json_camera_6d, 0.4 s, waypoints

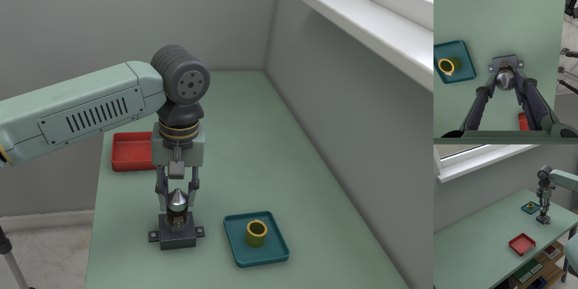R -73 96 636, -8 80 59, -100 -4 -8, 36. Camera 573, 8 -80 -59
{"arm": {"position": [-0.073, 0.096, 0.636], "rotation": [0.036, 0.597, -0.801, -0.996, -0.042, -0.076], "gripper": 0.036}}

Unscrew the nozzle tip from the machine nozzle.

{"arm": {"position": [-0.073, 0.096, 0.636], "rotation": [0.789, 0.416, -0.452, -0.609, 0.432, -0.665], "gripper": 0.001}}
